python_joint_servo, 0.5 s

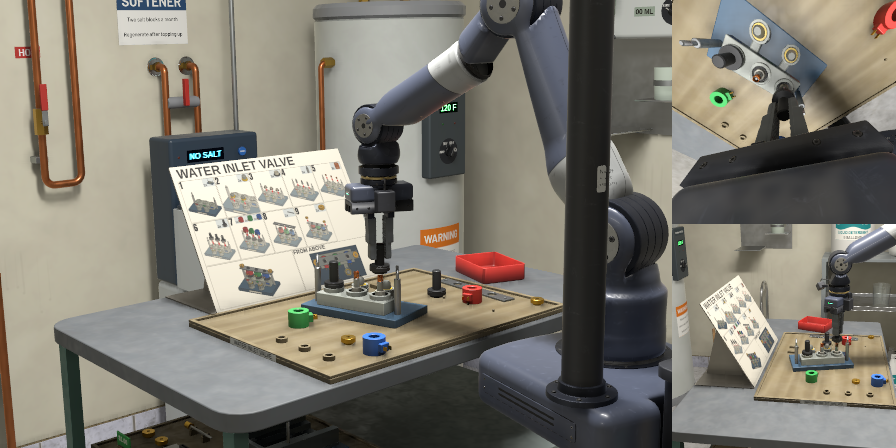R joints -22 31 87 0 61 32, 471 171 133, 0 0 -100, -17 -98 0, 16. Torso joints 544. Base. Camera -988 910 501, 90 -40 -19, -41 -91 -2
arm.servo_j([-0.392, 0.547, 1.526, 0.000, 1.065, 0.566])
arm.gripper.move(0.016)
torso.move(0.544)
base.move(0.000, 0.000, 0.000)

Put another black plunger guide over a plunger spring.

arm.servo_j([-0.391, 0.567, 1.538, 0.000, 1.034, 0.565])
arm.gripper.move(0.007)
